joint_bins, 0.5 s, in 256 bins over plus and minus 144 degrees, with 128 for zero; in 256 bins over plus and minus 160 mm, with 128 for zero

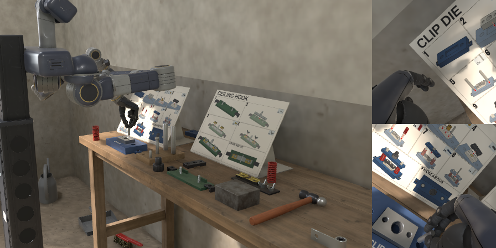R joints 3 95 -93 113 59 -98 108, 374 43 116, -1 -1 -100, 100 0 -1, 0, tips 15 40 124, 24 56 126, 7 52 125, -10 42 57, -22 42 52. L joints 74 77 -57 92 70 -86 8, 502 421 201, 0 0 -100, -100 0 0, 96, tips 15 12 123, 23 -106 124, 6 -106 125, -10 -40 66, -22 -39 60. Torso joints 523. Base. Camera -437 -1570 526, 56 80 -22, 82 -57 0

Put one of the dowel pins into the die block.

117 127 126 115 127 129 127 0 128 128 128 128 128 128 128 128 128 128 128 128 128 128 127 128 128 128 128 128 128 128 255 128 128 128 128 128 128 128 128 128 128 128 128 128 128 128 126 128 128 128
